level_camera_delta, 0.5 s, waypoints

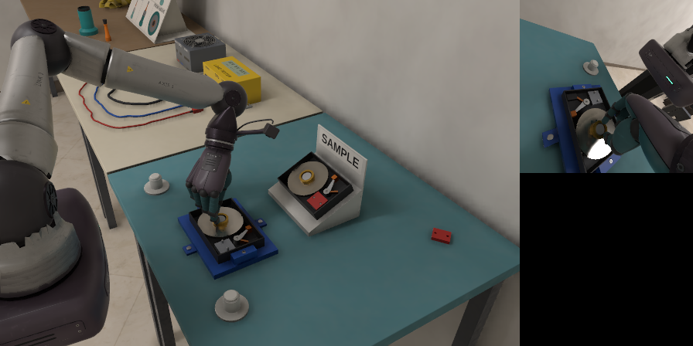R -90 623 730, 0 100 -2, -34 -2 -94, 3, tips 3 35 121, 18 60 124, 7 45 63, -10 43 56, -22 42 51. Base. Camera 668, 0 58 82, 100 1 0

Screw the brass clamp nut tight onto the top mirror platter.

R504496502501500499529t513479503i497518502m500499510r500498509l501497508 B500500500
